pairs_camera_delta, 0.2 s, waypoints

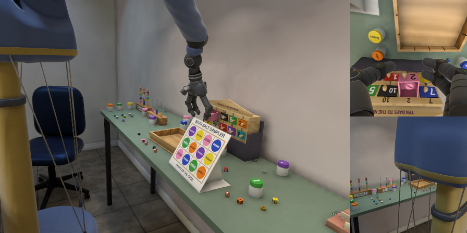R 121 -5 1135, 17 90 40, -50 -27 83, 58, tips 0 -41 169, 15 39 168, -15 40 169. Base. Camera 442, 4 -97 -26

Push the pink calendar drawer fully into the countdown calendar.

position x=+10 y=+11 z=-22 rotation rx=-0.8 ry=+0.1 rz=-0.5 grip=-1 thumb thumb_x=+0 thumb_y=+0 thumb_z=-1 index index_x=+0 index_y=+1 index_z=+0 middle middle_x=+0 middle_y=-1 middle_z=+0
